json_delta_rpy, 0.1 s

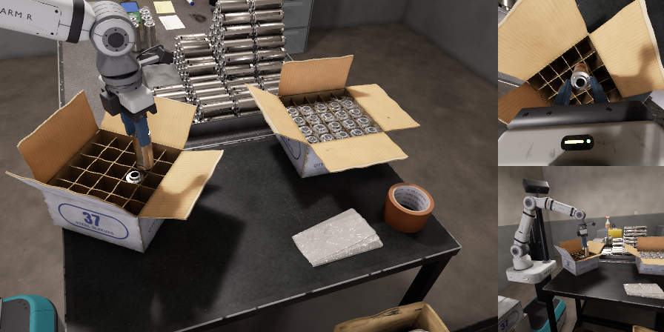R -15 562 983, -4 8 -100, 91 42 0, 36. Camera 659 524 1498, -68 29 -67, 33 94 6

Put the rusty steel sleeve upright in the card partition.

{"arm": {"position": {"x": 0.2, "y": 0.2, "z": -11.9}, "grip": 0.24}}
